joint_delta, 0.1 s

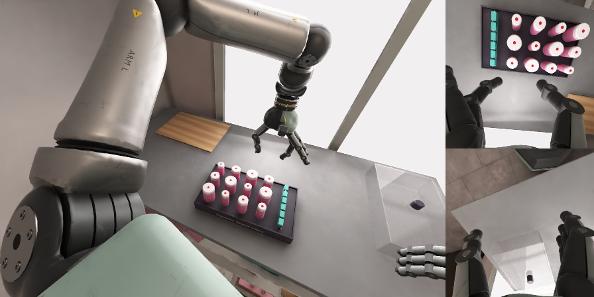R joints 129 48 -124 122 -74 20 69, 453 -254 149, 0 0 -100, 0 100 0, 126, tips 0 -75 145, 23 74 147, 0 74 147, -23 74 147. L joints 130 27 -128 97 -73 43 83, 511 191 202, -19 -3 -98, -37 93 4, 58, tips 0 39 145, 23 -102 129, 0 -37 147, -23 -103 129. Torso joints 638. Base. Head 40 44. Camera 117 52 589, 55 47 -69, 65 -76 0

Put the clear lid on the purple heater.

Rr500500500 L533505469452477502430502t500501500i500500500m500499500r500500500 B500500500
